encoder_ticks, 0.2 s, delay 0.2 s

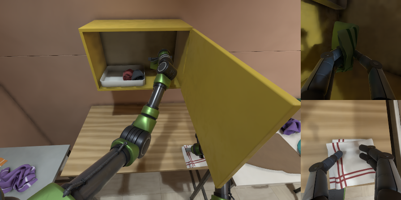R joints 8 6 106 41 -95 68, 590 -207 823, 53 0 -85, 20 -97 13, 40, tips 0 -29 146, 12 28 147, -12 28 147. L joints -20 58 68 121 34 46, 912 44 1261, 88 15 -44, 43 8 90, 0, tips 0 10 147, 12 -7 148, -12 -7 148. Torso joints 558. Base. Head 7 39. Camera 120 10 1575, 77 10 -63, 13 -99 0
2134,2112,3257,2514,964,2820,40,0,-29,146,12,28,147,-12,28,147,1823,2703,2820,3427,2437,2571,0,0,10,147,12,-7,148,-12,-7,148,558,0,0,2048,2132,2491

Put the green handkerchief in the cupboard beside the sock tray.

2134,2112,3257,2514,963,2820,40,0,-29,146,12,28,147,-12,28,147,1839,2754,2698,3376,2404,2648,0,0,-6,140,12,5,142,-12,6,142,558,0,0,2048,2132,2491
